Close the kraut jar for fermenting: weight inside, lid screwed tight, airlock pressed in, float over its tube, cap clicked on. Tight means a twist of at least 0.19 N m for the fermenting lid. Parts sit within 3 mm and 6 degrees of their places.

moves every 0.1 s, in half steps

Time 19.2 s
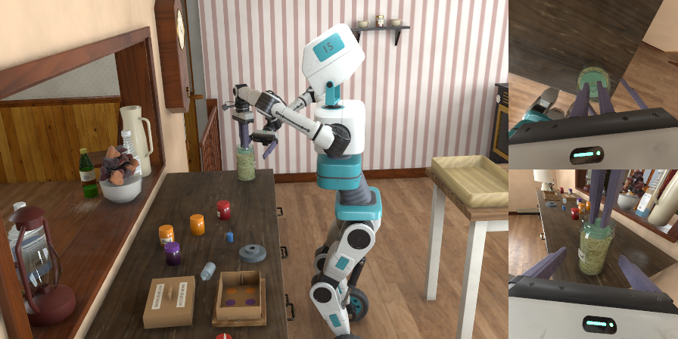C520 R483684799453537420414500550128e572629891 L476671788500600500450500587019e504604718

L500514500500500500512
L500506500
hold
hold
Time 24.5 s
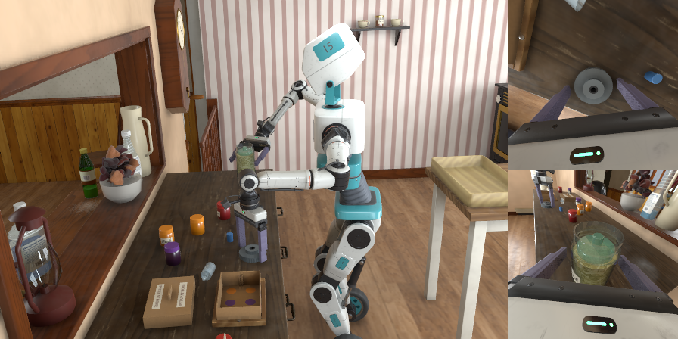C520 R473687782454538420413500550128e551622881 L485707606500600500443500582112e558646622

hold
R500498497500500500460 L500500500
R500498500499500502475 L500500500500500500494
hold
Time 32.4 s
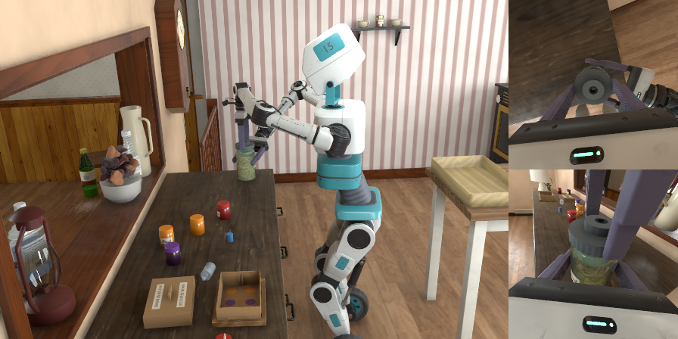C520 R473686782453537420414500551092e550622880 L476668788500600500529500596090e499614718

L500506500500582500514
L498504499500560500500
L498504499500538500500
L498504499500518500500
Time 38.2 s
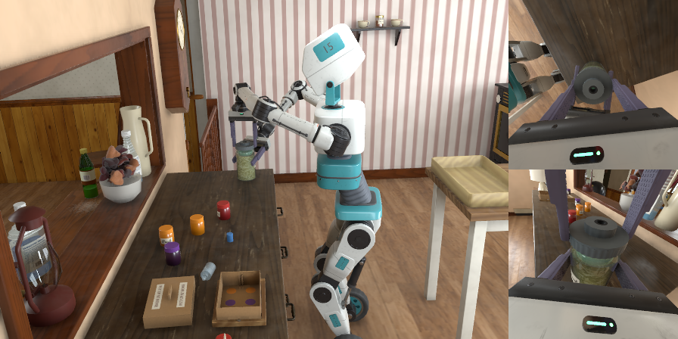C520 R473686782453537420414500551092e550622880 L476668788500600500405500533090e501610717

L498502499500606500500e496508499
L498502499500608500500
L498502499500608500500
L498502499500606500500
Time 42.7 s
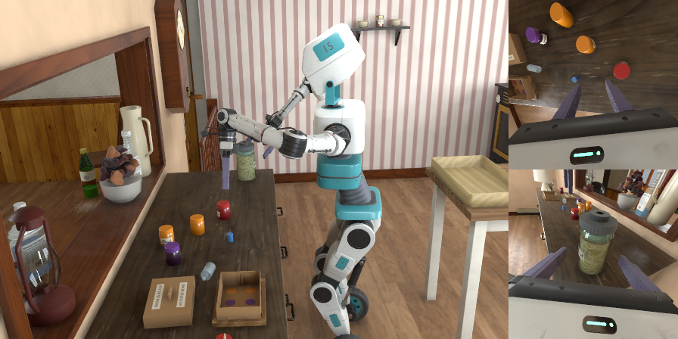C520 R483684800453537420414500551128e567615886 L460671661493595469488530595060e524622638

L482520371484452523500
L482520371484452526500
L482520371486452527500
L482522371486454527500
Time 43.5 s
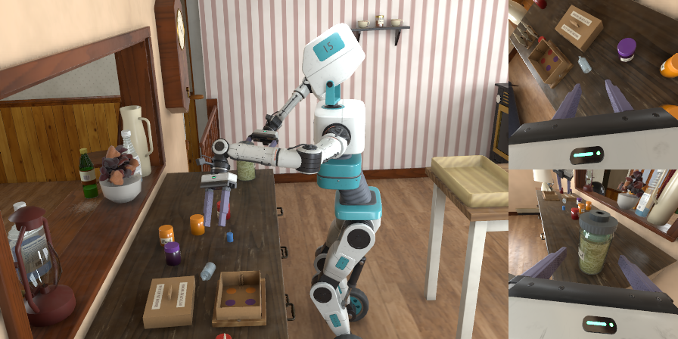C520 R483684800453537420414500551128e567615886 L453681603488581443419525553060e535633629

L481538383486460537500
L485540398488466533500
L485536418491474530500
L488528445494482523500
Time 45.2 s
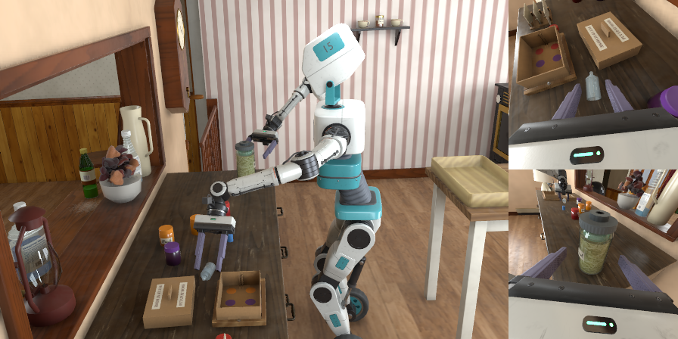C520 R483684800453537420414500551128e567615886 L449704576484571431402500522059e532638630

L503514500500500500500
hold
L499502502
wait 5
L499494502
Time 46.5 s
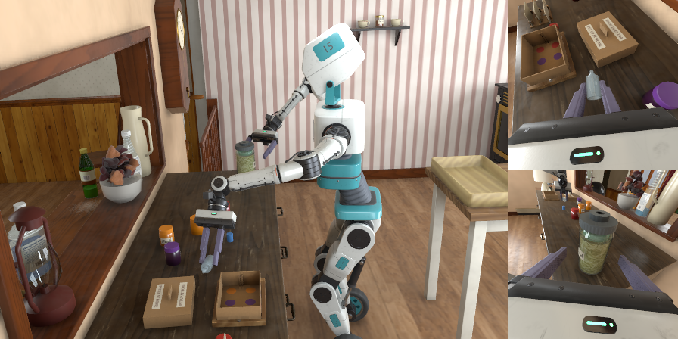C520 R483684800453537420414500551128e567615886 L450699581484573434403499522033e535638629

L512456593522498501500
L514458611526498499500
L516462622528496498500
L517464628528496498500
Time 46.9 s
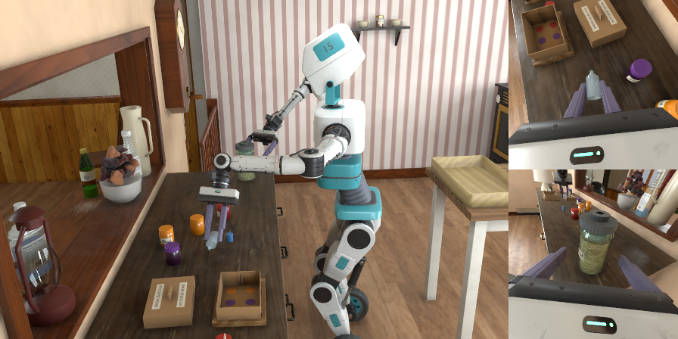C520 R483684800453537420414500551128e567615886 L453690605485584448402495520033e537636627

L517468630528496498500
L517468630528496498500e490480507
L517468630528496498500
L516468632530496497500
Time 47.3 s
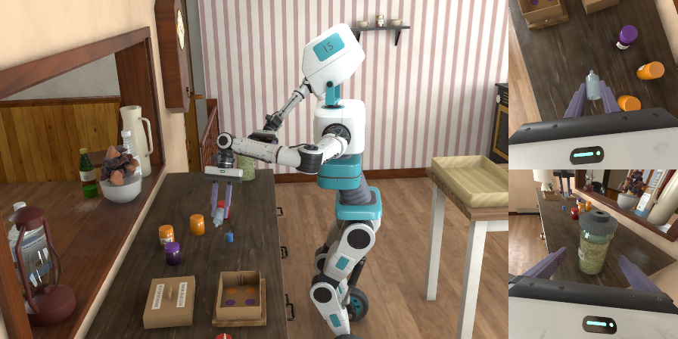C520 R483684800453537420414500551128e567615886 L457682633486593466402491516033e535632629

L516470632530498497500
L516470632528498498500
L516470632530496497500e478478516
L515470634530496497500
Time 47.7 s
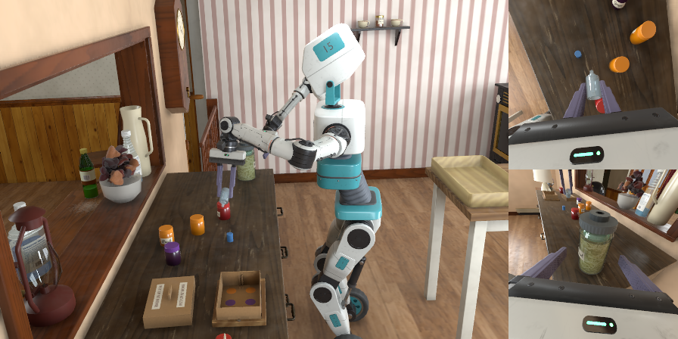C520 R483684800453537420414500551128e567615886 L460675662488598486401490512033e530628632

L516468635530496497500
L518468633530496497500
L518470633531496498500
L516470635531496498500e473478527
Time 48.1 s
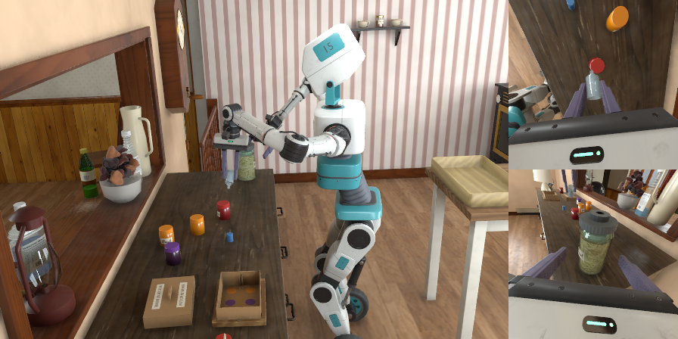C520 R483684800453537420414500551128e567615886 L464668692490599508401489507033e523625638

L516468632530498497500
L516468632530498497500
L515470634530496497500
L516468632530496497500
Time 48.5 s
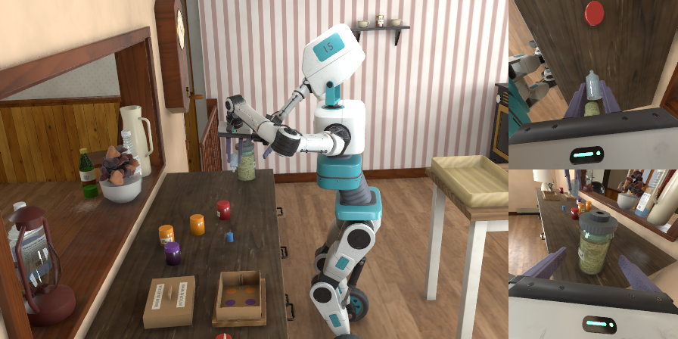C520 R483684800453538420414500551128e567615886 L468661721492596528400491502033e516621645

L516468632530498497500e469486539
L516468632530498497500e470486542
L516470632528496495500e469490544
L516470632529496494500e468494548
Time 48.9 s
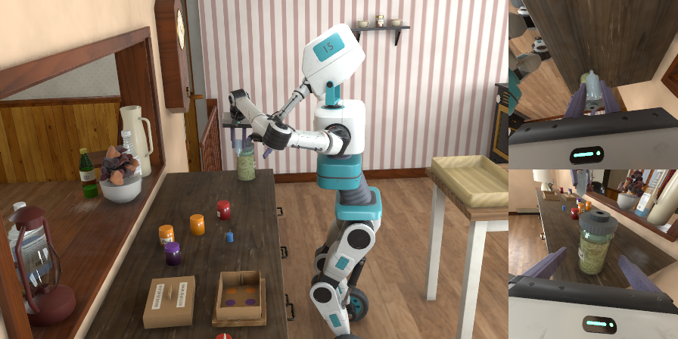C520 R483684800453538420414500551128e567615886 L472654750494588547400494499033e509618655

L516472632531498495500e469498549
L514476628530498497500
L512482620527496497500
L510490596522498496500
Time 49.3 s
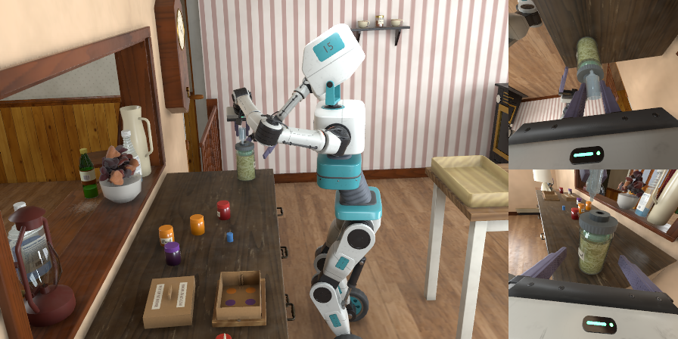C520 R483684800453537420414500551128e567615886 L475649778496577564400498496033e502617667

L507496572517498497500
L502500541510498500500
L500504517504500501500
L501504506
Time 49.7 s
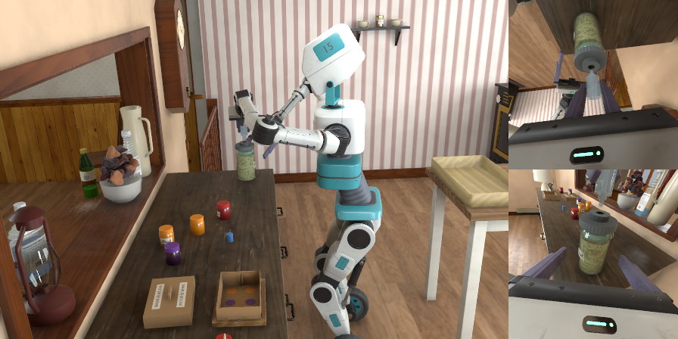C520 R483684800453537420414500551128e567615886 L476649789497571570400500495033e500619671

hold
hold
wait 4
L498504499
L498510499
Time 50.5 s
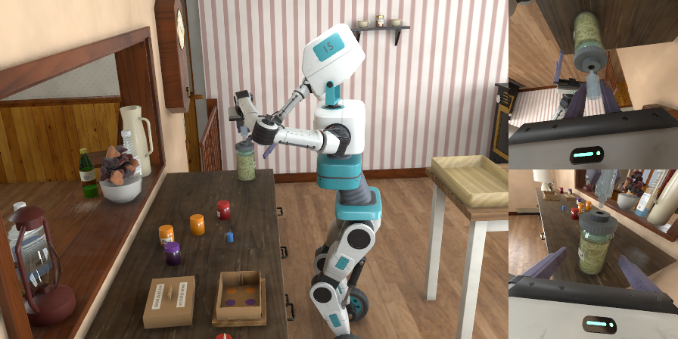C520 R483684800453537420414500551128e567615886 L476649789497571570400500495033e500619671

L500516500
L500520500
L500520500
L500520500
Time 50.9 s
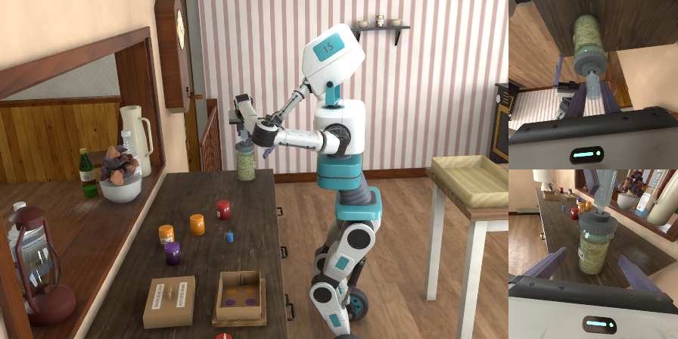C520 R483684800453537420414500551128e567615886 L476653789497571570400500495033e499621671

L500516500
L500508500
L500506500500500500500
hold
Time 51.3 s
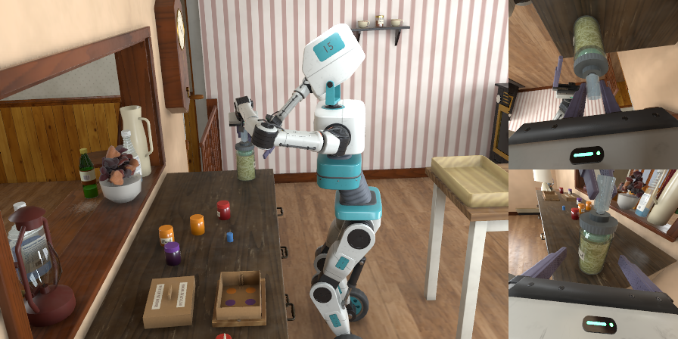C520 R483684800453537420414500551128e567615886 L476655789496571571400500495033e499622670

hold
L500512500
L500516500496500499500
L498526499
L498538499493500500500
L498544499491500499500
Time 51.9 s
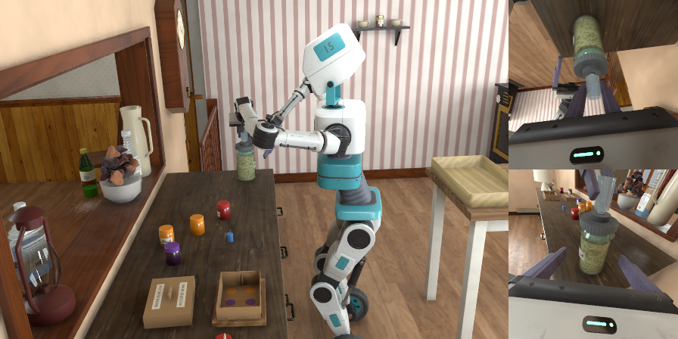C520 R484684800453537420414500551128e567615886 L476655789496570571400499495033e499622670

L498546499490500497500
L498548499
hold
hold
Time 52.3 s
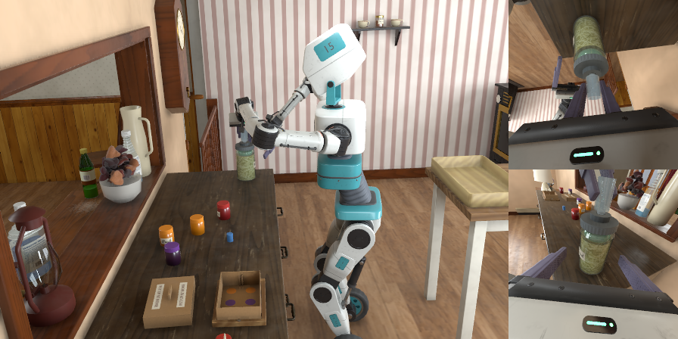C520 R484684800453537420414500551128e567615886 L476655789496570571400499495033e499622670

L498540499e497496510
L498532499491500499500
L500522500494500498500
L500510500496500499500
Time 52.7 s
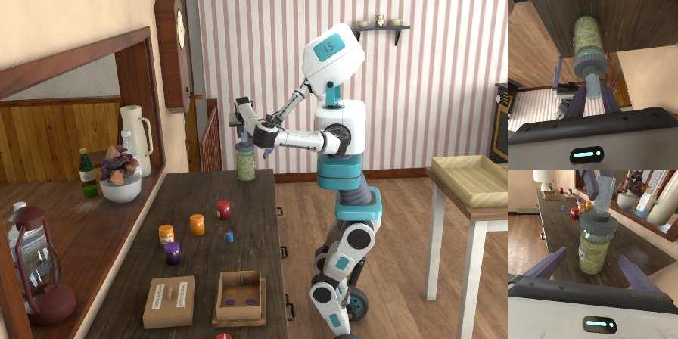C520 R483684800453537420414500551128e567615886 L476655789496571571400500495033e499622670

L499502502497500500500
L499496502500500500500
hold
L500494500
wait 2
L500494500500500500527
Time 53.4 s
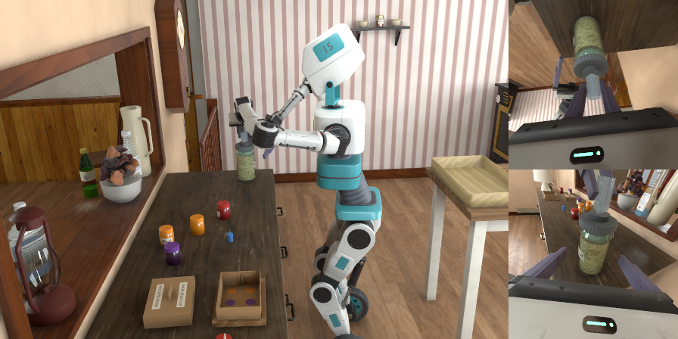C520 R483684800453537420414500551128e567615886 L476655789497571571400500495033e499622670

hold
hold
hold
L501500498
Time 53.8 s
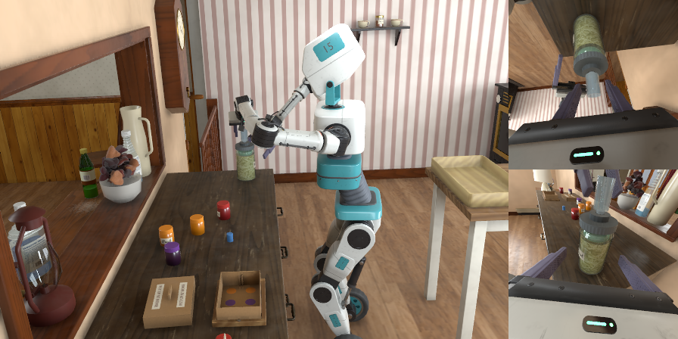C520 R483684800453537420414500551128e567615886 L476654789496570571400500495060e499621670

hold
hold
hold
hold
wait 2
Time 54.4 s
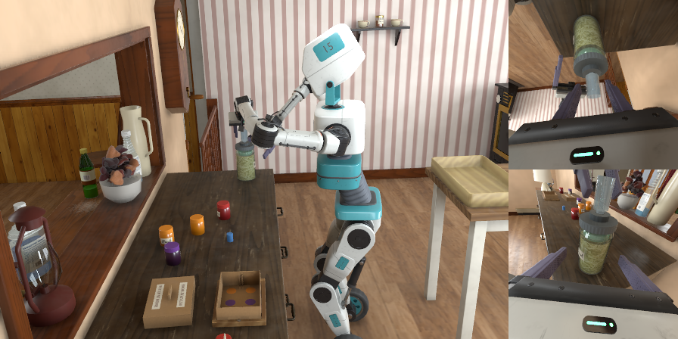C520 R483684800453537420414500551128e567615886 L476654789496571571400500495060e499621670

L501494488
L501488474
L500480448499500502500
L499478423494500501500
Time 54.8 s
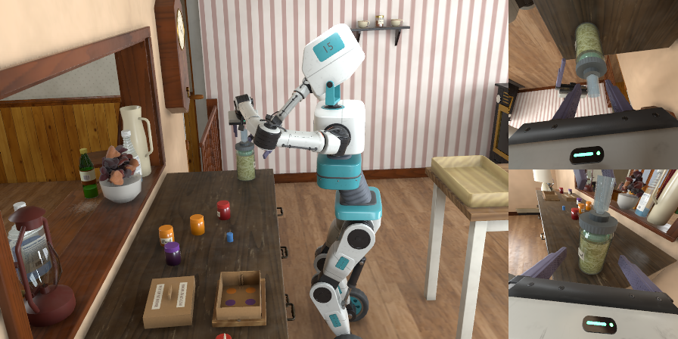C520 R483684800453537420414500551128e567615886 L476651780496571570400499495060e502621665

L498490400490500497500
L494506385485500497488e538502436
L491518375481500499500
L491528373481500499500
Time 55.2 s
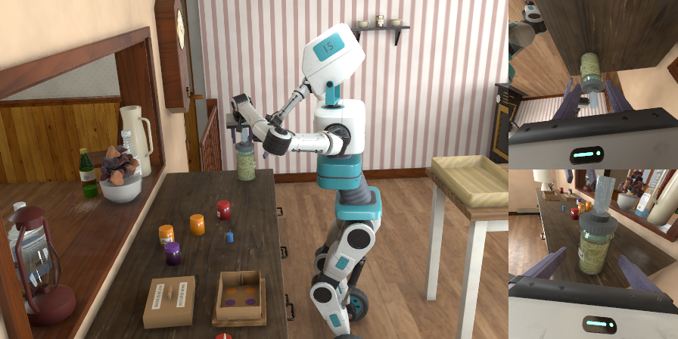C520 R483684800453537420414500551128e567615886 L475653754496579562400500494050e510622651

L489534371480500498500
L487536370478500496500
L487536370477500498500
L489538371478500499500e542510462
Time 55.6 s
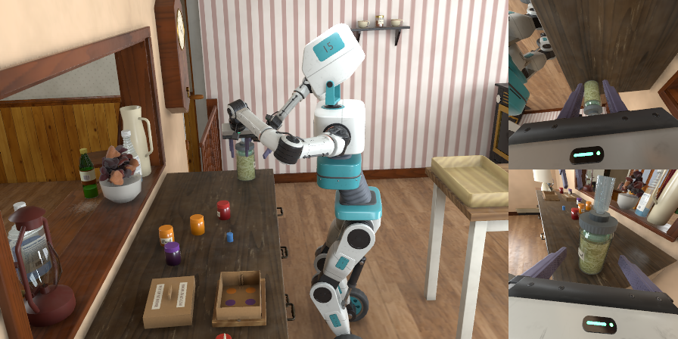C520 R483684800453537420414500551128e567615886 L472661726497587549400500494048e519627640

L489540371478500499500
L487538370478498496500
L486540372478498496500
L488540373478500499500
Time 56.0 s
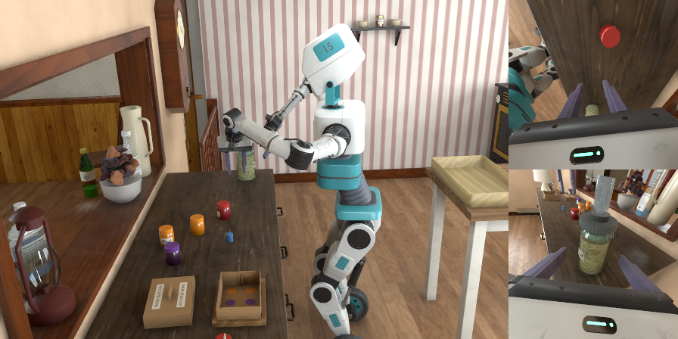C520 R483684800453537420414500551128e567615886 L470669697498594535400501493048e528630633

L488540373478500499500
L488542373478498499500
L488542373478498499500
L488542373478500499500e520504490
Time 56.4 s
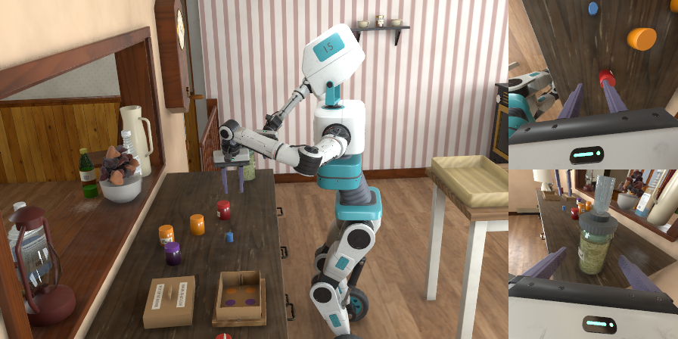C520 R483684800453537420414500551128e567615886 L467678669499598521400500493048e535634629

L488544373478500499500
L488544376478498499500
L488548383480498498500
L489548396481498499500
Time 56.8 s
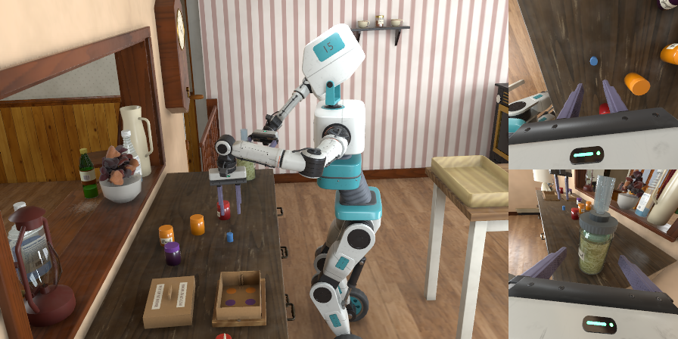C520 R483684800453537420414500551128e567615886 L465688642501600507400501492048e538635627

L492538423484500501500
L493526451489500502500
L496512478
L499504494
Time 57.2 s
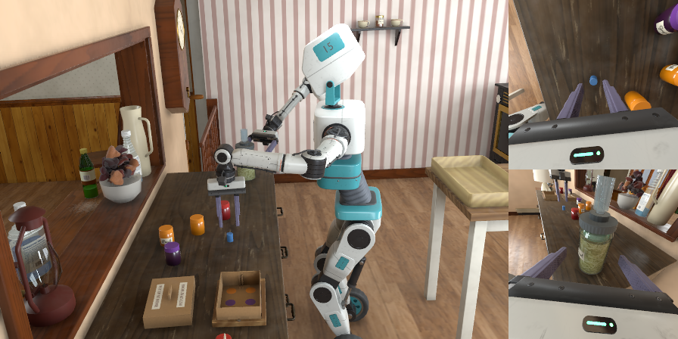C520 R483684800453537420414500551128e567615886 L464693633500600500400500492048e538637627

hold
hold
hold
hold
L499512502
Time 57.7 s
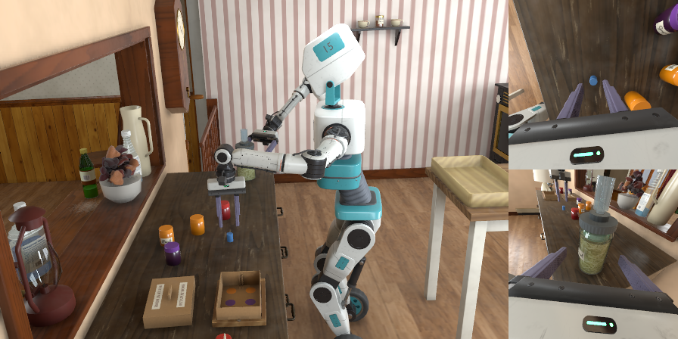C520 R483684800453537420414500551128e567615886 L464693633500600500400500492048e539637627

L499524502
L498534499
L500538500500500500471
L500530500
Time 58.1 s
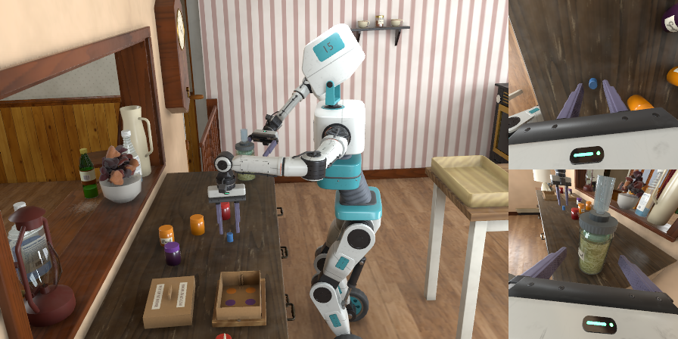C520 R483684800453537420414500551128e567615886 L464701633500600500400500492048e539638627

L499516502
hold
hold
L500500500500500500496
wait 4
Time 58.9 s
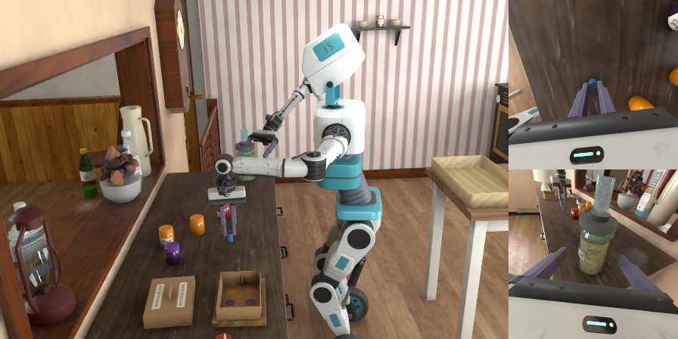C520 R483684800453537420414500551128e567615886 L464702634500600500400500492021e539638627

L500492500
L500480503
L501462516
L503446534
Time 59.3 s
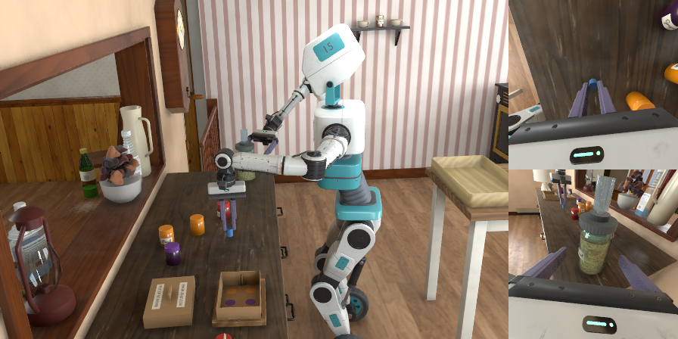C520 R483684800453537420414500551128e567615886 L464696636500600500400500492021e539638627

L505434558
L507428579e483478510
L507432596e475474514
L509438607
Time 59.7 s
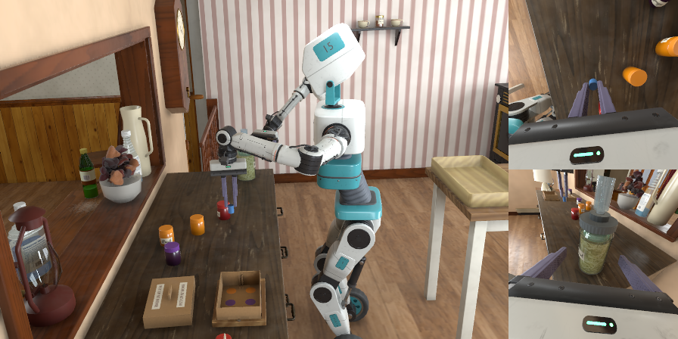C520 R483684800453537420414500551128e567615886 L466681655499600499400499492021e535633629

L510444613
L509446615
L509450617
L509452617e452464542
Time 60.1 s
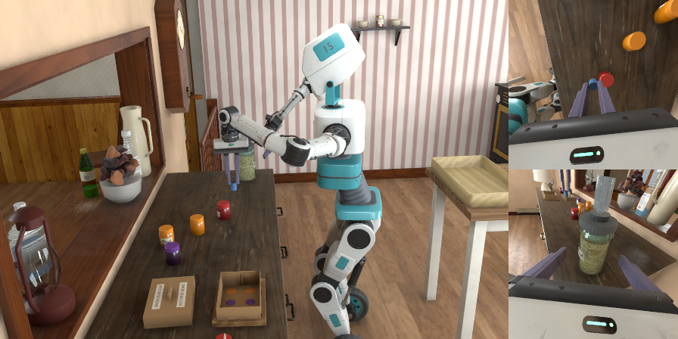C520 R483684800453537420414500551128e567615886 L468669680500600499400500492021e525628636

L509454617e452458549
L511454619e455450556
L510456620e456446565
L510456620e461442571
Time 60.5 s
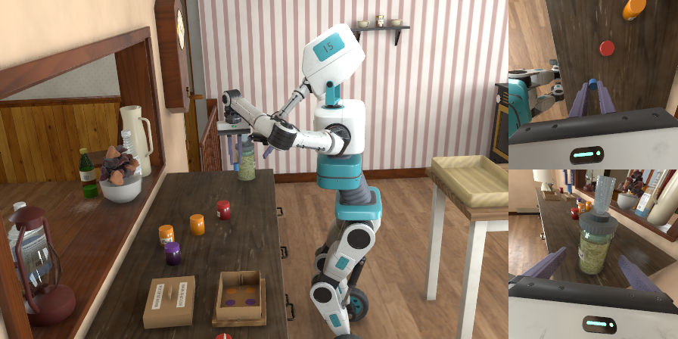C520 R483684800453537420414500551128e567615886 L470659707500600499400500492021e514617649

L508458619e468440578
L508458619e471448585
L510460620e471458592
L510462620e474464597
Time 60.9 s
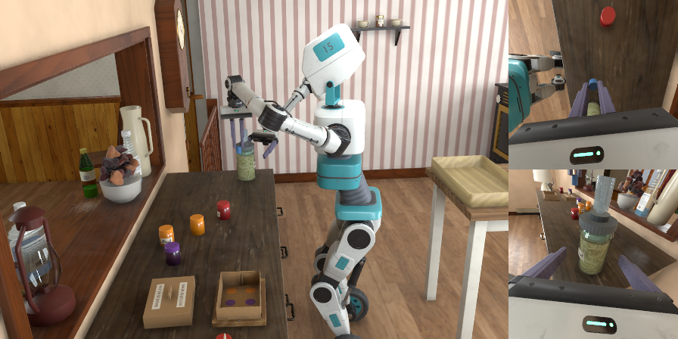C520 R483684800453537420414500551128e567615886 L472650734500600499400500492021e507605668

L510462620e481468602
L510462620e489470608
L509466622
L510468623
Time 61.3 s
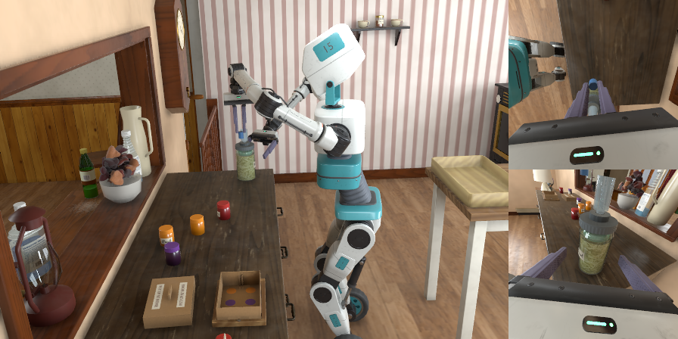C520 R483684800453538420414500551128e567615886 L474642761501600499400501491021e504598693

L510472620
L510478613
L507490593
L504498570
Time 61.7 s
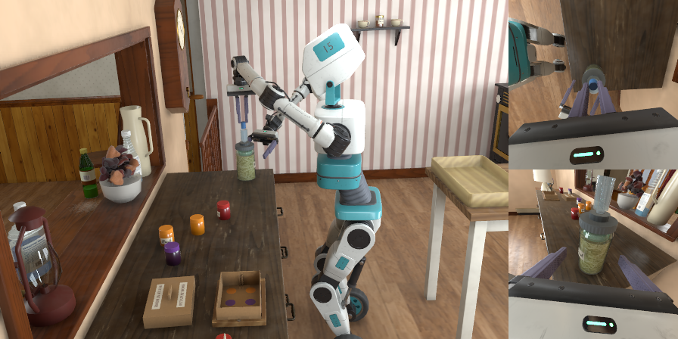C520 R483684800453537420414500551128e567615886 L476638784500600499400500492021e509597720

L502502541
L500502517
L499502504
hold
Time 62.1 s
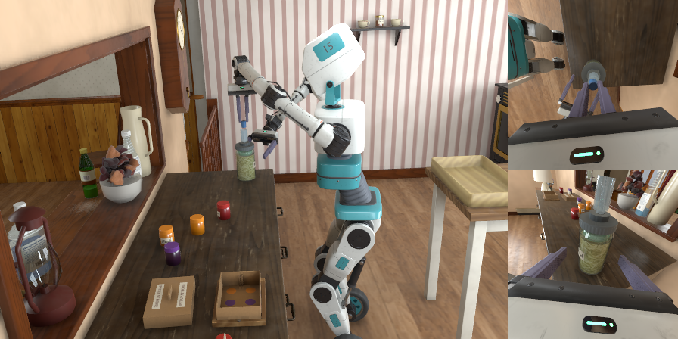C520 R483684800453537420414500551128e567615886 L477638788500600500400500492021e511598727

hold
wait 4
L499504502
L499510502
L499520502
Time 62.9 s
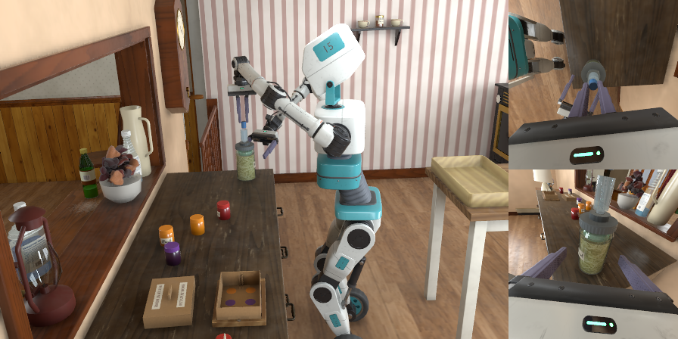C520 R483684800453537420414500551128e567615886 L476639788500600500400500492021e510599726

L497526500
L499528502
L499526502
L499518502
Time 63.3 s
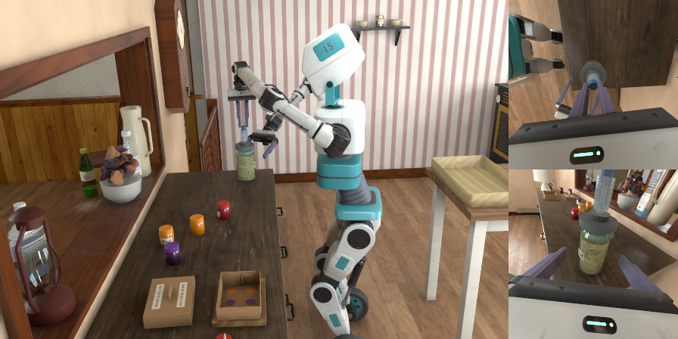C520 R483684800453537420414500551128e567615886 L476645788500600500400500492021e508601724

L500510500500500500511
hold
L500502500
hold
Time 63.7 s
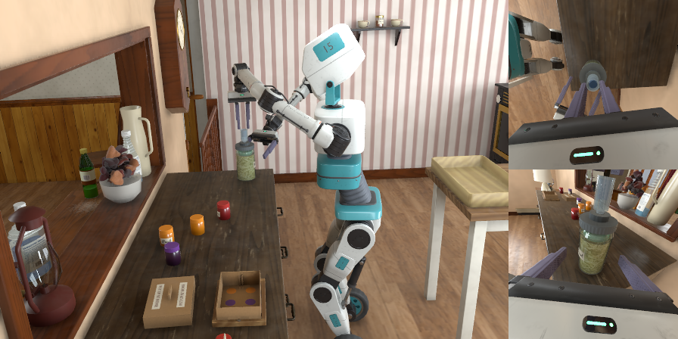C520 R483684800453537420414500551128e567615886 L476646788500600500400500492032e507601724

hold
hold
hold
hold
R502490501 L500490500
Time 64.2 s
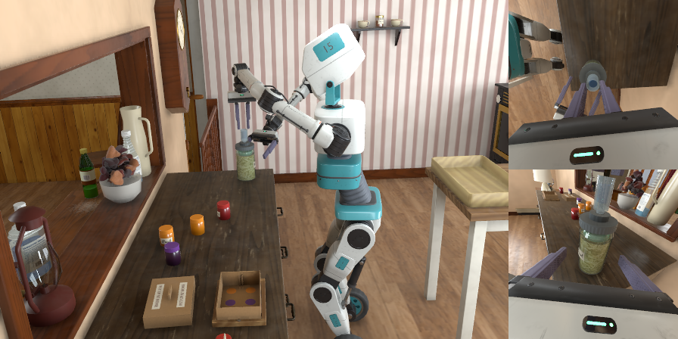C520 R483684800453537420414500551128e567615886 L476647788500600500400500492032e507601724

R506476502 L500480500
R520458502 L503470500
R535440503 L503466500
R552428503e570442489 L500468500
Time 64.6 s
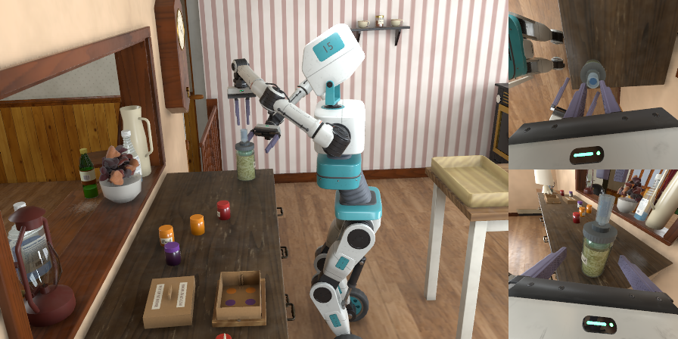C520 R488675800453537420414500551128e574609885 L476641788500600500400500492032e510599726

R565422505 L500478500
R567424506 L500490500
R563432506500498500500 L500496500
R546448504
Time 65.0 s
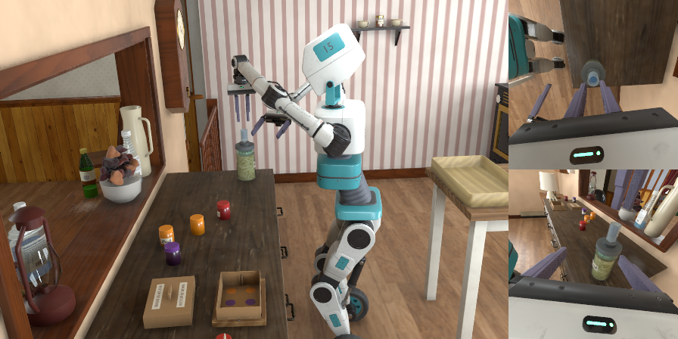C520 R502658802453537420414500551128e594597881 L476637788500600500400500492032e511599728

R529468501e539472476
R513486499
hold
hold
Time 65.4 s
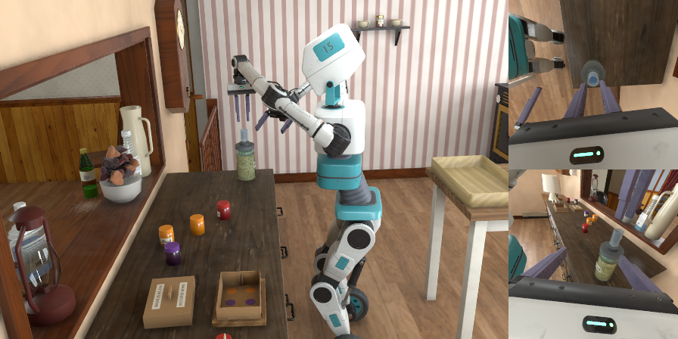C520 R506654802453537420414500551128e600593878 L476637788500600500400500492032e511599728

hold
B499500504
B497500511
B494500520
